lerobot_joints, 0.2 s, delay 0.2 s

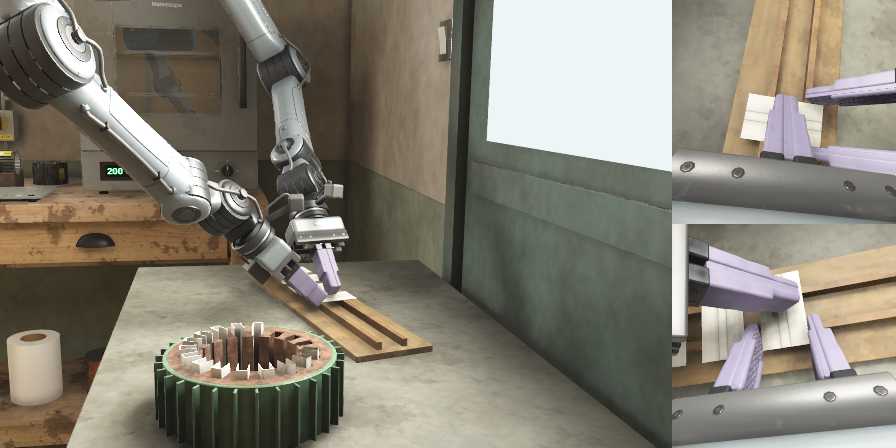R joints 29 25 -99 82 15 -28 -129, 375 23 35, 51 49 -71, 69 -73 0, 45. L joints 23 34 -83 85 4 -19 -137, 403 48 44, 49 -51 -71, -73 -69 0, 0. Torso joints 652. Base. Camera 785 -1033 353, -32 93 -18, 94 33 1
{"right_j1.pos": 29.2, "right_j2.pos": 24.9, "right_j3.pos": -99.1, "right_j4.pos": 82.1, "right_j5.pos": 14.8, "right_j6.pos": -28.1, "right_j7.pos": -128.6, "right_grip.pos": 48, "left_j1.pos": 22.8, "left_j2.pos": 34.5, "left_j3.pos": -82.6, "left_j4.pos": 85.5, "left_j5.pos": 3.5, "left_j6.pos": -19.2, "left_j7.pos": -137.0, "left_grip.pos": 0, "t1.pos": 651.9, "forward.pos": 0.0, "left.pos": 0.0, "turn_left.pos": 0.0}

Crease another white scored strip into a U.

{"right_j1.pos": 29.5, "right_j2.pos": 25.1, "right_j3.pos": -98.9, "right_j4.pos": 82.7, "right_j5.pos": 14.5, "right_j6.pos": -28.5, "right_j7.pos": -128.6, "right_grip.pos": 42, "left_j1.pos": 22.7, "left_j2.pos": 34.0, "left_j3.pos": -82.7, "left_j4.pos": 84.3, "left_j5.pos": 3.7, "left_j6.pos": -18.5, "left_j7.pos": -137.2, "left_grip.pos": 0, "t1.pos": 651.8, "forward.pos": 0.0, "left.pos": 0.0, "turn_left.pos": 0.0}
